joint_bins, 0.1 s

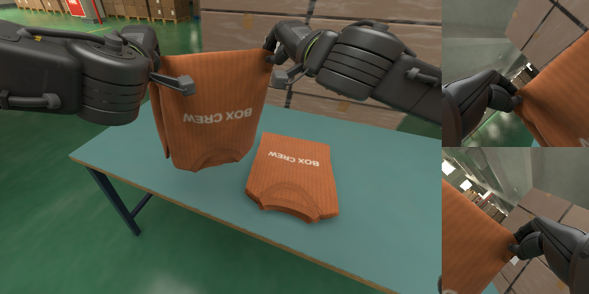R joints 99 63 -70 130 35 -70 69, 538 -192 437, 74 6 -67, 67 6 74, 1, tips 15 37 102, 18 52 107, 4 49 107, -10 40 103, -23 42 92. L joints 148 25 -124 123 41 -68 114, 538 41 438, 74 -4 -67, -67 3 -74, 0, tips 16 -40 102, 16 -53 106, 4 -48 104, -11 -43 102, -23 -45 92. Torso joints 690. Base. Head -10 42. Camera 136 -17 567, 73 -13 -67, -17 -98 0

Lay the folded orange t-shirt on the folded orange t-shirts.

128 128 128 128 128 128 128 0 128 128 128 128 128 128 128 128 128 128 128 128 128 128 128 128 128 128 128 128 128 128 0 128 128 128 128 128 128 128 128 128 128 128 128 128 128 128 128 111 131 116 128 128
